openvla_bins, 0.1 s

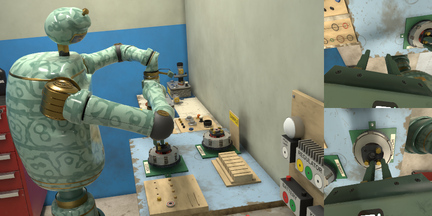R -14 137 1435, 7 95 31, -95 17 -28, 19. L -36 -18 1600, 7 95 31, -21 32 -93, 45. Base. Camera 1519, -7 -95 -31

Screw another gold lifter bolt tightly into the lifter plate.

128 128 128 128 129 128 16 128 128 128 128 128 128 105 128 128 128
